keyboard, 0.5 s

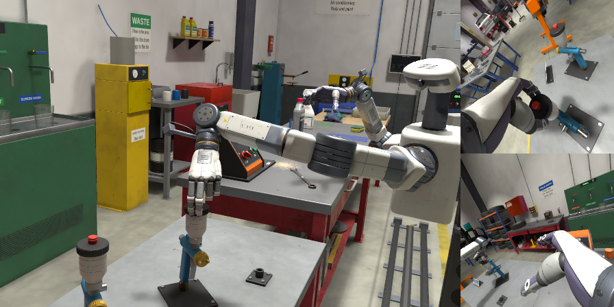R 349 184 1631, -46 43 -78, -88 -31 35, 96, tips 15 -12 123, 21 106 124, 4 106 125, -13 107 122, -28 104 102. L -61 380 1004, 0 100 0, 2 0 100, 52, tips 15 -14 124, 24 -81 125, 6 -80 125, -10 -40 64, -21 -40 58. Base. Camera 654, 1 24 97, 100 -5 0

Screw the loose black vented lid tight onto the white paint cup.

L> d1 e56 x15 thumb 0 -3 -1 index 0 3 -1 middle 0 2 -1 ring 0 0 -4 little 0 0 -4
